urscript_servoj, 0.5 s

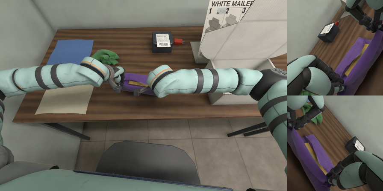R joints 71 32 -73 119 69 -113 125, 421 4 107, 0 0 -100, 99 16 0, 0, tips 12 38 104, 18 43 106, 2 39 106. L joints 54 61 -59 130 61 -87 91, 434 145 102, 0 0 -100, -96 29 0, 0, tips 12 -32 104, 18 -40 105, 3 -38 105. Torso joints 239. Base. Head 6 54. Camera 131 8 565, 47 6 -88, 10 -100 -1
servoj([1.2388, 0.5615, -1.2663, 2.0854, 1.2102, -1.9768, 2.1798]) # right
rq_move(255) # right
set_thumb([0.012, 0.038, 0.104]) # right
set_index([0.018, 0.043, 0.106]) # right
set_middle([0.002, 0.039, 0.106]) # right
servoj([0.9338, 1.0649, -1.0321, 2.2765, 1.0662, -1.5112, 1.5804]) # left
rq_move(255) # left
set_thumb([0.012, -0.032, 0.104]) # left
set_index([0.018, -0.040, 0.105]) # left
set_middle([0.003, -0.038, 0.105]) # left
set_torso([0.239])
set_base([0.000, 0.000, 0.0000])
set_head([0.0982, 0.9487])

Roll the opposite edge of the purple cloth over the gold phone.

servoj([1.2589, 0.5817, -1.2137, 1.9557, 1.1823, -1.8405, 1.9983]) # right
set_thumb([0.018, 0.070, 0.083]) # right
set_index([0.016, 0.019, 0.093]) # right
set_middle([0.005, 0.026, 0.098]) # right
servoj([1.0052, 1.0103, -1.0151, 2.1095, 1.1229, -1.4508, 1.4619]) # left
set_thumb([0.017, -0.066, 0.084]) # left
set_index([0.014, -0.017, 0.091]) # left
set_middle([0.005, -0.026, 0.098]) # left
set_base([0.000, 0.000, -0.0001])
